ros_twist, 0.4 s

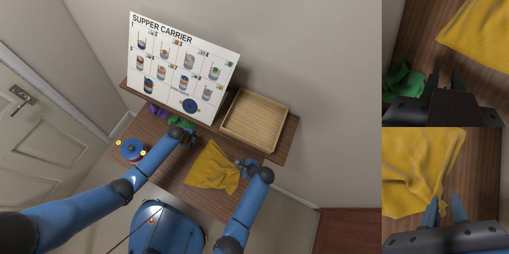R 604 -198 65, 26 34 -90, 93 18 34, 27. L 611 72 67, 35 -27 -90, -94 -16 -32, 28. Base. Camera 293 -51 1037, 36 17 -92, 47 -88 2

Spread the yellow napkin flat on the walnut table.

right_twist: {linear: {x: -0.074, y: -0.020, z: 0.023}, angular: {x: -0.27, y: -0.05, z: 0.61}}
right_gripper: {position: 0.027}
left_twist: {linear: {x: -0.153, y: -0.016, z: 0.034}, angular: {x: 0.09, y: 0.23, z: 0.50}}
left_gripper: {position: 0.032}
cmd_vel: {linear: {x: 0.000, y: 0.000}, angular: {z: 0.000}}
